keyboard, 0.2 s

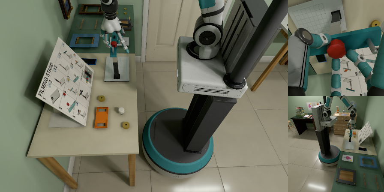R -138 615 849, 0 100 0, -90 1 -43, 39, tips 0 -27 146, 111 -36 131, 16 22 146, -16 22 146, -111 -36 131. Base. Camera 1647, 4 78 62, 100 -5 0

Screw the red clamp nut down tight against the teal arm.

> a1 f1 s1 q23
